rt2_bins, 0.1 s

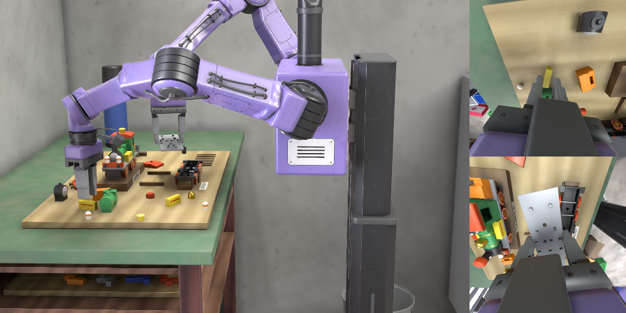R 432 -78 140, 1 0 -100, -96 -28 -1, 59. L 585 183 63, 0 0 -100, -23 -97 0, 23. Base. Camera 53 1684 526, 11 -96 -24, -99 -11 -2

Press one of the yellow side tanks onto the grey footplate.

0 118 126 120 128 128 117 122 128 128 128 128 128 128 192 128 128 128
